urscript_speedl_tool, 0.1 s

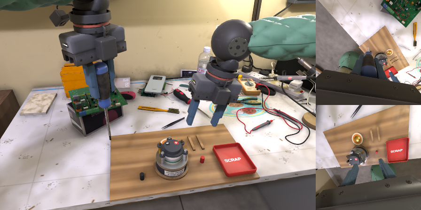R 119 341 436, -19 98 -4, 97 19 17, 60. L -115 221 390, 0 100 0, 67 0 74, 29. Camera 1261, 0 56 83, 100 -1 0

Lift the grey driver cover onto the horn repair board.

speedl(in_tool([-0.022, -0.170, 0.123, -0.45, 0.02, 0.00]), a=5) # right
rq_move(117) # right
speedl(in_tool([0.125, -0.175, -0.026, -0.03, 0.03, 1.40]), a=5) # left
rq_move(255) # left
